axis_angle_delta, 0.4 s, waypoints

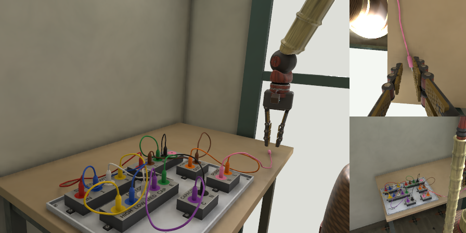R 421 -156 53, 0 -5 -100, 96 27 -1, 22. Camera 107 736 316, 65 -73 -22, -74 -67 6

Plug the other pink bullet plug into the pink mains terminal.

position: 0.0 1.2 -2.6; rotation: 0.29 0.07 0.96 10.9
